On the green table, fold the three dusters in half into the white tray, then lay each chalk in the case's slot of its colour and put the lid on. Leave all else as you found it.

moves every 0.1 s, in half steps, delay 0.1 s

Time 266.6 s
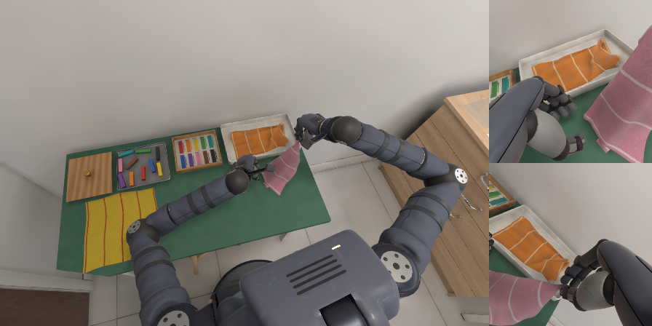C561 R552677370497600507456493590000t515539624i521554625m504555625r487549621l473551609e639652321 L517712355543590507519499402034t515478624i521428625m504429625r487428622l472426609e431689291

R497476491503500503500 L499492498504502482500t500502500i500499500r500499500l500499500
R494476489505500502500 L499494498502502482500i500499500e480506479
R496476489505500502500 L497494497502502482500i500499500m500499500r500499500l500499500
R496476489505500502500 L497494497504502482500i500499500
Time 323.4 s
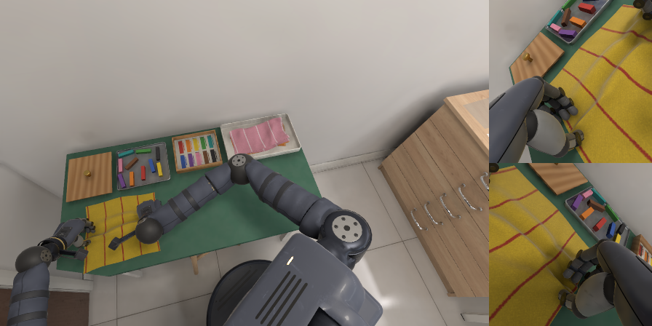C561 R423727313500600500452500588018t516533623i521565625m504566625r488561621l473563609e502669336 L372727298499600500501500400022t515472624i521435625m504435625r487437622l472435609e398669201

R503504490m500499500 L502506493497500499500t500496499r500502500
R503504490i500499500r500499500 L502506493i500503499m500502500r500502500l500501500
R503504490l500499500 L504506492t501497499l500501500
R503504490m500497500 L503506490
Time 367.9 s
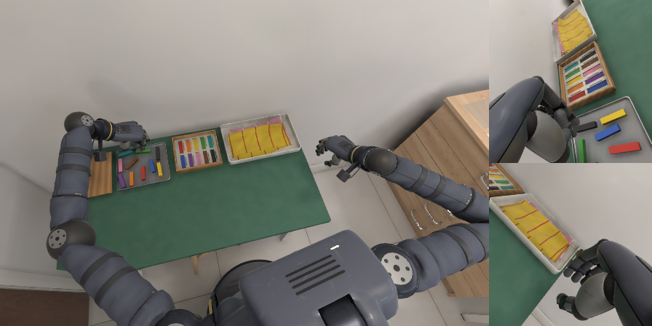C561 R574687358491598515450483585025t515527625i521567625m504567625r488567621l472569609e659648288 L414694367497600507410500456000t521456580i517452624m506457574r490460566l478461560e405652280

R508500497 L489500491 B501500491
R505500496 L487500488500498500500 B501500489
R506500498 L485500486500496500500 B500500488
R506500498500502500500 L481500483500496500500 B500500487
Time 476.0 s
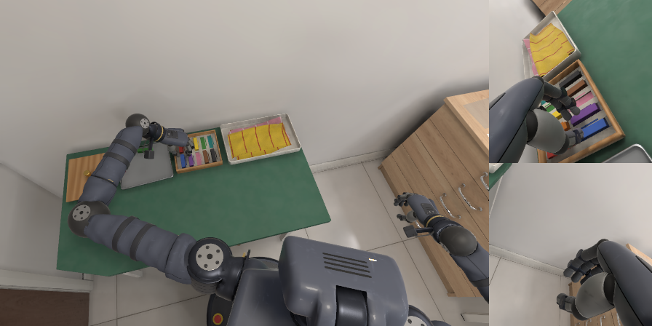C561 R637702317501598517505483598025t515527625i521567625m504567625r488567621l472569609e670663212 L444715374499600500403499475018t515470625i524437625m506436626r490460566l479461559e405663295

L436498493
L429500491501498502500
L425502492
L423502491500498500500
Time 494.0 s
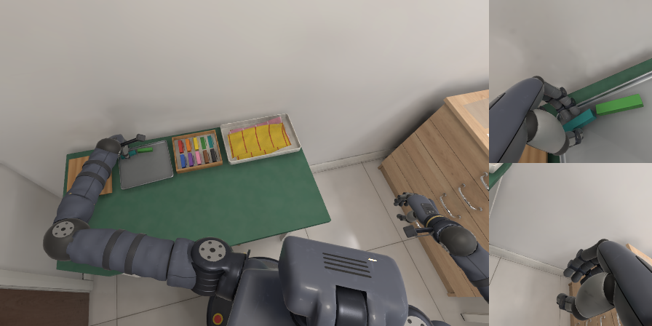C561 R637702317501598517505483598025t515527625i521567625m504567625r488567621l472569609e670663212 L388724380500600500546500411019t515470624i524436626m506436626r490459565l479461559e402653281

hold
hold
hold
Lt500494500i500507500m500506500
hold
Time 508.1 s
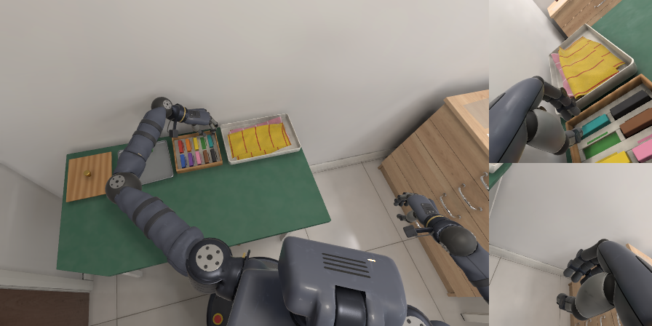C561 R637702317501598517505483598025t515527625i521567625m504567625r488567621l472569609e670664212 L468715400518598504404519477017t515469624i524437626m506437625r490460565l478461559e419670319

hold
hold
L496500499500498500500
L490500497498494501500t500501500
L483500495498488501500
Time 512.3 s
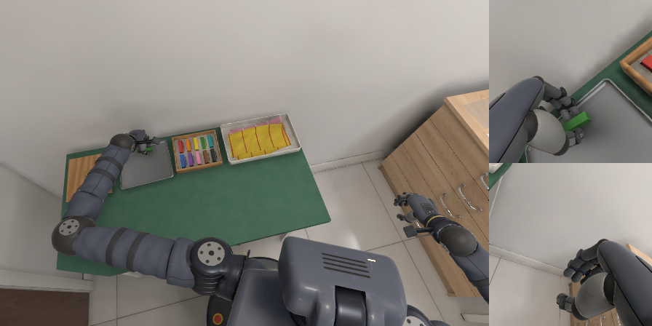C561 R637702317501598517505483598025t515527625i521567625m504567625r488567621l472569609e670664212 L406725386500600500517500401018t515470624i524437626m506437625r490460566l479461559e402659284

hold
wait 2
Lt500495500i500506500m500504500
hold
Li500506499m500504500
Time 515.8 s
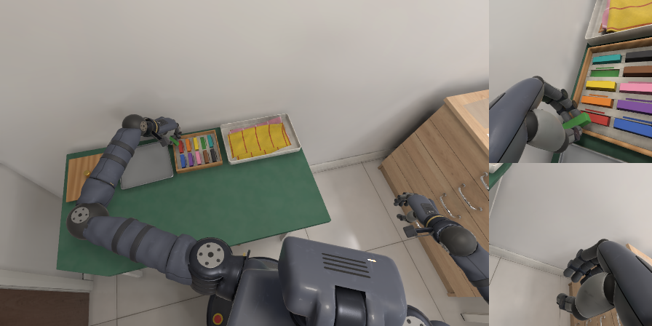C561 R637702317501598517505483598025t515527625i521567625m504567625r488567621l472569609e670664212 L436714390499600500441499420010t515466624i524442625m506440625r490457556l478459551e405663295

L546500505500536500500e514506535
L546500505500536500500e514504535
L547500507500536500500e516506539
L547502507500534500500e518508540
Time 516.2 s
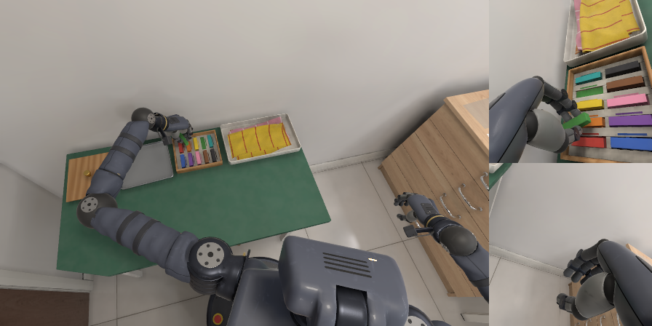C561 R637702317501598517505483598025t515527625i521567625m504567625r488567621l472569609e670663212 L447714392500600500421500439010t515466624i524442625m506440625r490457556l478459551e408665303

L547504507500532500500
L547510507500530500500
L546518505500526500500
L538522506500518500500
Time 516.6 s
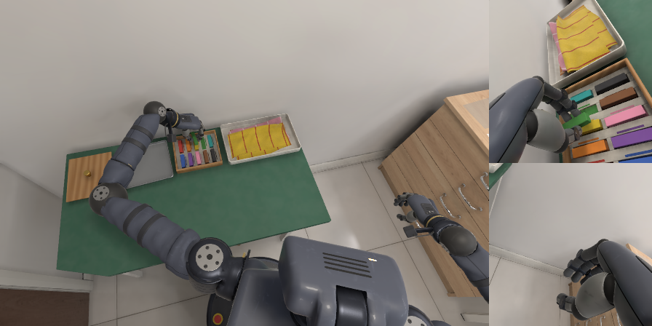C561 R637702317501598517505483598025t515527625i521567625m504567625r488567621l472569609e670663212 L457715393499600500408500460010t515466624i524442625m506440625r490457556l478459551e413667311

L525524504500512500500
L513522502
L504518501
L500512500
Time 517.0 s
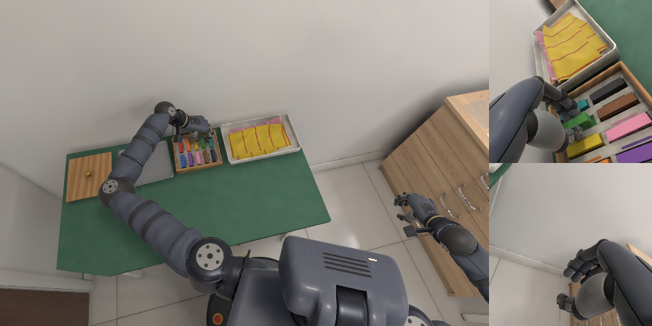C561 R637702317501598517505483598025t515527625i521567625m504567625r488567621l472569609e670663212 L463721394499600500405499470010t515466624i524442625m506440625r490457556l478459551e416669315

L500504500500500500500
Lm500506497
hold
hold
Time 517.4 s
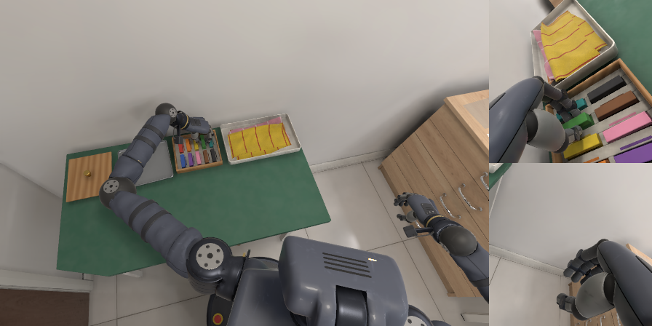C561 R637702317501598517505483598025t515527625i521567625m504567625r488567621l472569609e670663212 L463722394499600500405499470010t515466624i524442625m506440625r490457556l478459551e416670316

L499500498500502500500
L499502498
L500504500
L500504500
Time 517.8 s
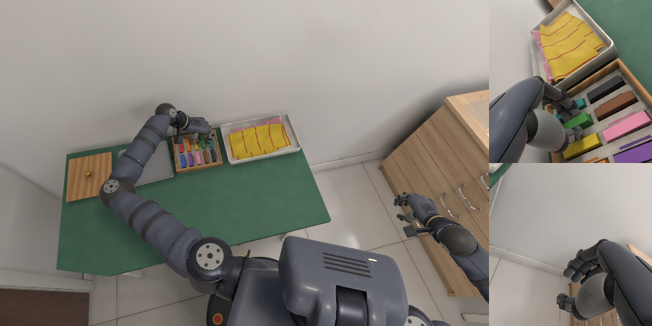C561 R637702317501598517505483598025t515527625i521567625m504567625r488567621l472569609e670663212 L463722394499600500404499471010t515466624i524442625m506441625r490457556l478459551e416670316

L500504500
L500506500
L500506500
L500506500
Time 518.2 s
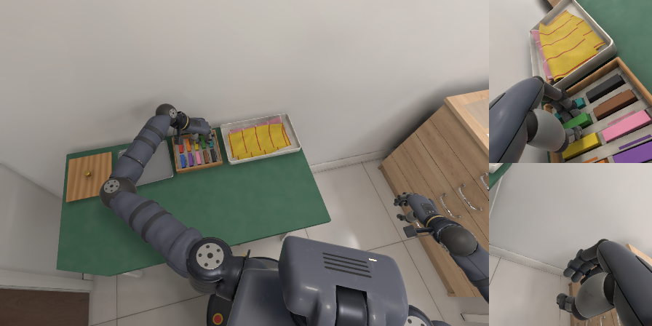C561 R637702317501598517505483598025t515527625i521567625m504567625r488567621l472569609e670663212 L463723394499600500404499471010t515466624i524442625m506441625r490457556l478459551e416670316

hold
hold
Lm500504499
Lt501490497i499505499m500503499
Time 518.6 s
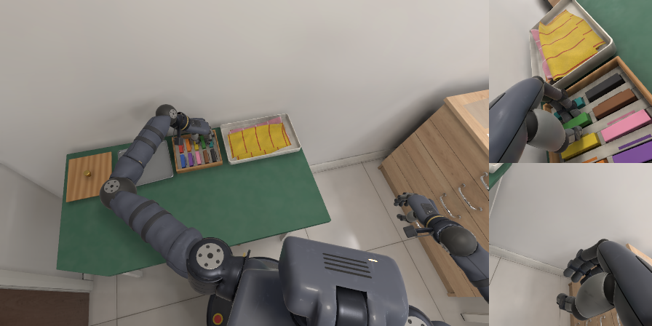C561 R637702317501598517505483598025t515527625i521567625m504567625r488567621l472569609e670663212 L463724394500600500404500471009t515466624i524442625m506441624r490457556l478459551e416670316

L497502499498502501500t501492498i499504499m500502499
Lt500493498
L498502501497502499500t500494498i499504499r500500501
L498502501497502499500i499503499m500502499r500501501l500500501
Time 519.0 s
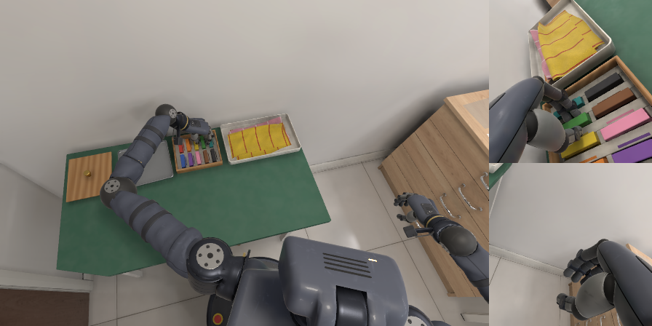C561 R637702317501598517505483598025t515527625i521567625m504567625r488567621l472569609e670663212 L463724394499600500404499472010t515466624i524442626m507441624r490457556l478459551e416670316

L500502500498502501500t501494498r500501502
Lt501495499m500501500l501501502
Li500502499r500500502
hold
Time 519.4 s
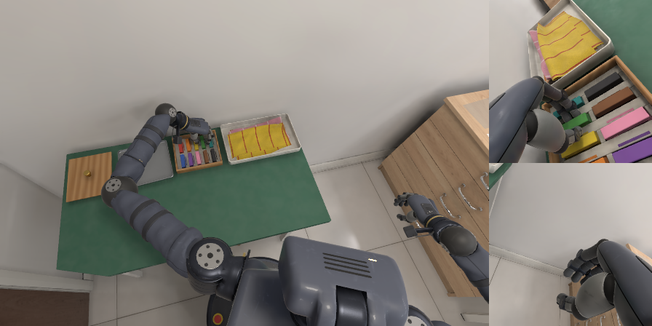C561 R637702317501598517505483598025t515527625i521567625m504567625r488567621l472569609e670663212 L463724394500600499404499473010t515467624i523442626m507441624r490458558l478459552e417670317

Lr500501501l500500501
Lr500501501
hold
L502502499500502500500
Lt500495499
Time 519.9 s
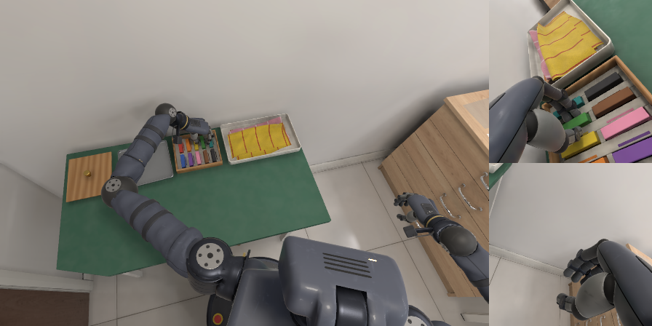C561 R637702317501598517505483598025t515527625i521567625m504567625r488567621l472569609e670663212 L463724394500600499404499473011t515467624i524441625m507441624r490459560l478459554e417670317

hold
hold
Lt500497499i500501500m499500500
Lt500499500m499500500
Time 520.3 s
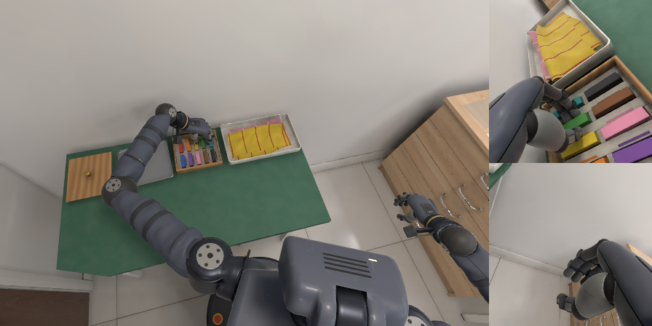C561 R637702317501598517505483598025t515527625i521567625m504567625r488567621l472569609e670663212 L463724394500600499404500474011t515467625i524442625m507441624r490459560l478459554e417670317

Lt500501500i500499500m500499500
Lt500502500i500498500m501497500
hold
hold
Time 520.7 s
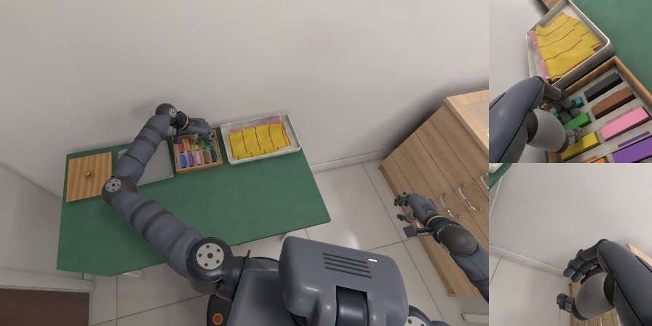C561 R637702317501598517505483598025t515527625i521567625m504567625r488567621l472569609e670663212 L463724394500600499404500474013t515469625i524440625m506441624r490459560l478459554e417670317

hold
L500500500t500501500
Lm500498501
L501498502
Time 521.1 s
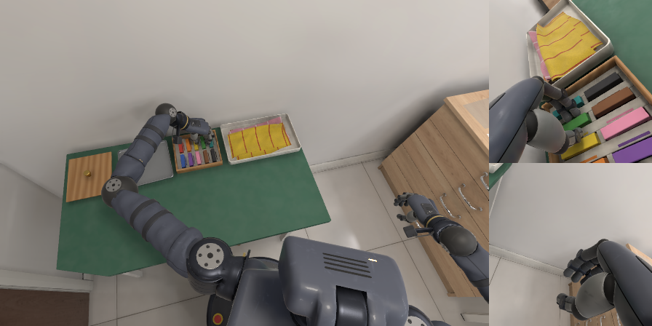C561 R637702317501598517505483598025t515527625i521567625m504567625r488567621l472569609e670663212 L463724394500600499404500474015t515469625i524439626m507440624r490459560l478459554e417670317

L500496500m500498501
L500494500m500498501
L500492500
L500486500i500499500m500501500r500500502l500500502
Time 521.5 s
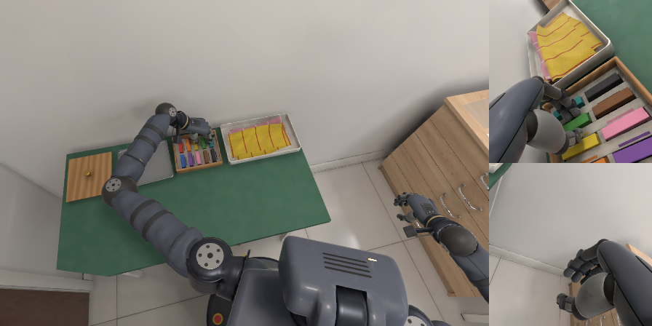C561 R637702317501598517505483598025t515527625i521567625m504567625r488567621l472569609e670663212 L463723394500600499404499474016t515470625i524439626m507438625r490459560l478459554e417670317

L500482500t500499500m500501500
L500476500i500499500
L500474500m500499500r500500502l500500502
L500474500
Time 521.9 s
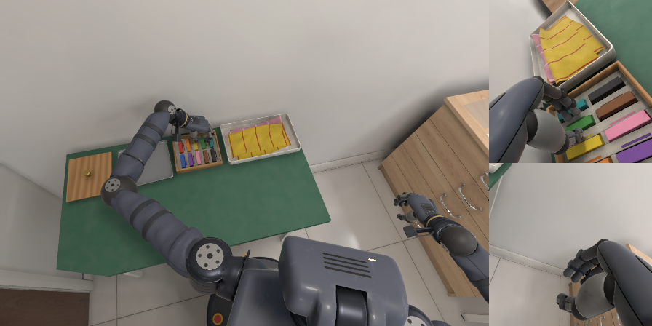C561 R637702317501598517505483598025t515527625i521567625m504567625r488567621l472569609e670663212 L463719394500600499404500474016t515469625i524438626m507439625r490459562l478459556e417669317

L500478500r500500502l500500502
Lr500500502
L500496500
Lr500501502l501501501
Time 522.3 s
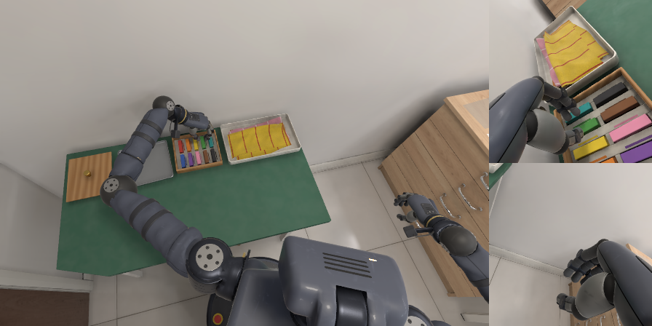C561 R637702317501598517505483598025t515527625i521567625m504567625r488567621l472569609e670663212 L463715394500600499404499474016t515469624i524438626m507438625r490459564l478460558e417669317

hold
L497500499i500499500
L490500497500496500500
L483498495500492500500t500501500m500499500
L476496491500488500500
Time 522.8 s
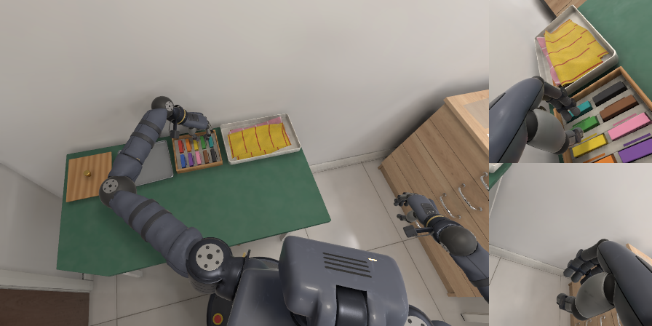C561 R637702317501598517505483598025t515527625i521567625m504567625r488567621l472569609e670663212 L462715394500600499404499472016t515469624i524437626m507437625r490460566l479461559e416668316

L468494488500484500500t500502500i500499500m500499500
L458492483500480500500t500501500
L449492482500476500500t500502500i500498500m500498500
L440492479500472500500
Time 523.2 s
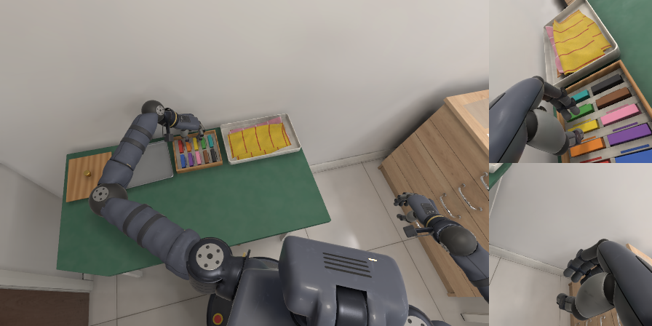C561 R637702317501598517505483598025t515527625i521567625m504567625r488567621l472569609e670663212 L454714391500600499409499459019t515470625i524436626m507436625r490460566l479461559e412667310

L433492477500470500500t500502500i500498500m500498500
L428490474500468500500
L424490471500464500500t500502500i500498500m500498500
L420494471501464502500
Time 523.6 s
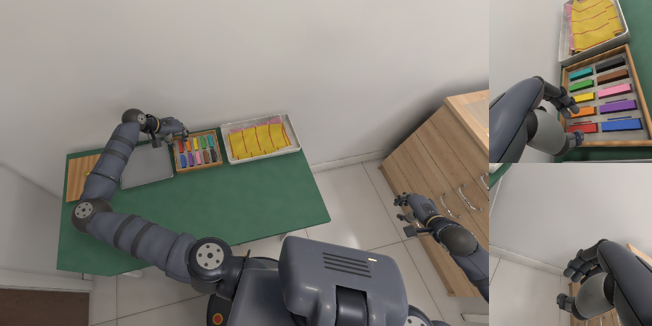C561 R637702317501598517505483598025t515527625i521567625m504567625r488567621l472569609e670663212 L438712386500600499421500438023t515472625i524434626m507434625r490460566l479461559e406663298

L420500471501464502500t500502500i500498500m500498500
L418500471500464500500e486488441
L418500471500464500500t500502500i500498500m500498500
L420500471500464500500
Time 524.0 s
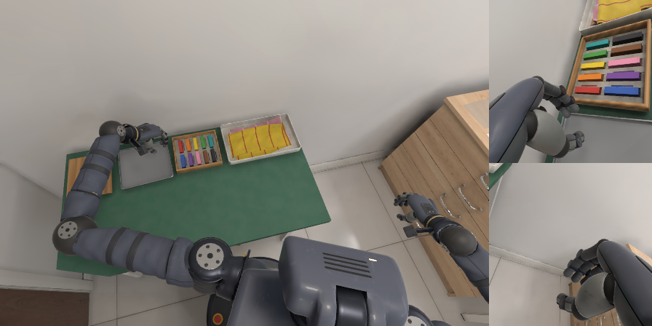C561 R637702317501598517505483598025t515527625i521567625m504567625r488567621l472569609e670663212 L420711379500600499442500419027t515474624i524432626m507432625r490460566l479461559e402659284

L419502469500464500500t500502500i500498500
L418500471501464502500
L418500471501464502500t500502500m500498500
L418500471500462500500i500499500
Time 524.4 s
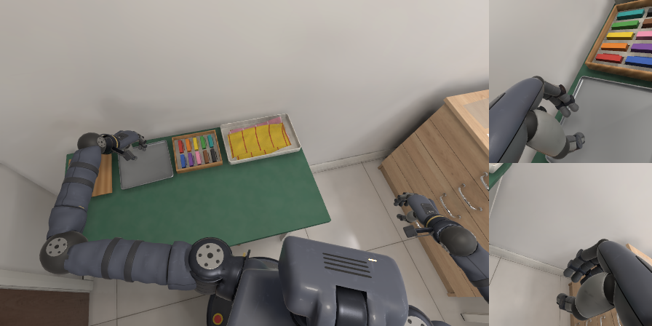C561 R637702317501598517505483598025t515527625i521567625m504567625r488567621l472569609e670663212 L402711373500600500466500406031t515476624i524430626m507431625r490460566l479461559e401656274

L418500471500462500500i500498500
L420500471501464502500
L420500471501464502500t501502500m500499500
L420500471500464500500
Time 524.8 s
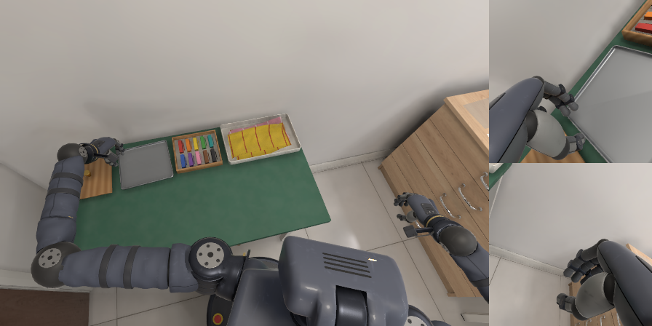C561 R637702317501598517505483598025t515527625i521567625m504567625r488567621l472569609e670663212 L384711366500600500495500400034t514477624i524428626m507429625r490460566l479461559e401653267

L420502471500466500500i500499500m500498500
L425506473499472503500t500501500
L433510477499480503500
L442512480500486500500
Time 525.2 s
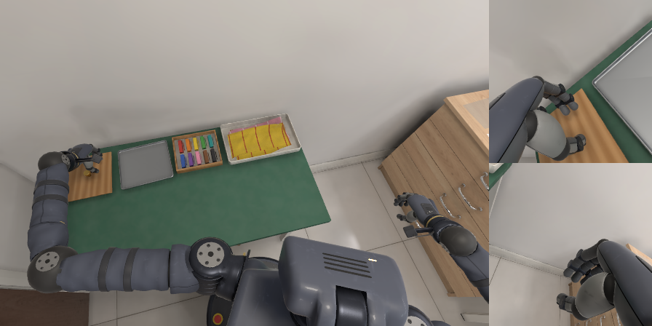C561 R637702317501598517505483598025t515527625i521567625m504567625r488567621l472569609e670663212 L367712360500600500518500402037t515479624i524427626m507427625r490460566l479461559e401651265

L452514483500490500500
L461516486501494502500
L473516490501496502500
L487516494
